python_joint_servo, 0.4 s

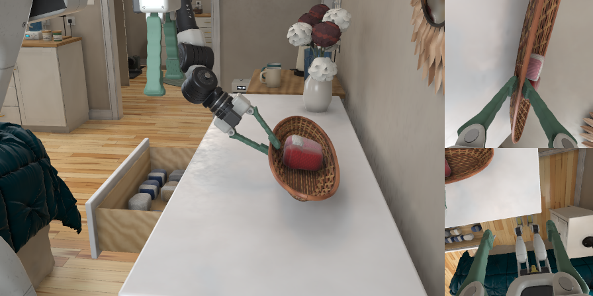R joints 155 -5 -112 102 -56 35 -160, 432 39 1169, 0 0 -100, 0 -100 0, 124. L joints -54 131 23 114 10 -47 30, 616 394 924, 77 0 -64, 64 -1 77, 7. Torso joints 503. Camera 641 -743 1331, -13 93 -34, 99 13 -1
right.servo_j([2.703, -0.082, -1.951, 1.784, -0.970, 0.619, -2.796])
right.gripper.move(0.124)
left.servo_j([-0.945, 2.287, 0.395, 1.986, 0.168, -0.815, 0.527])
left.gripper.move(0.007)
torso.move(0.503)

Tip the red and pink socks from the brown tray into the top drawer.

right.servo_j([2.703, -0.082, -1.950, 1.786, -0.970, 0.619, -2.794])
left.servo_j([-0.823, 2.004, 0.173, 2.137, 0.421, -0.724, 0.134])
left.gripper.move(0.000)
